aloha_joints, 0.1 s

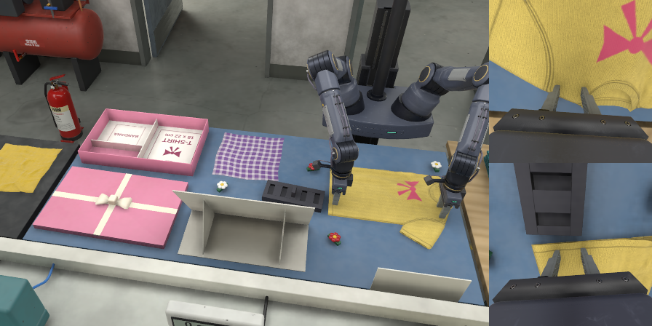R joints 2 55 9 74 -33 57 -67, 582 -171 19, 0 0 -100, -100 0 0, 39. L joints 3 54 6 74 -30 56 -72, 584 204 20, 1 0 -100, -100 0 -1, 41. Torso joints 486. Base. Camera 1704 -332 1213, -72 -11 -69, -16 99 0
[0.055, 0.942, 0.099, 1.289, -0.529, 0.975, -1.257, 0.37, 0.029, 0.968, 0.155, 1.289, -0.581, 0.993, -1.162, 0.36, 0.486, 0.000, 0.000, 0.000]

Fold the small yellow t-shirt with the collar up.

[0.056, 0.947, 0.098, 1.290, -0.530, 0.970, -1.256, 0.37, 0.030, 0.973, 0.154, 1.290, -0.582, 0.987, -1.161, 0.36, 0.486, 0.000, 0.000, 0.000]
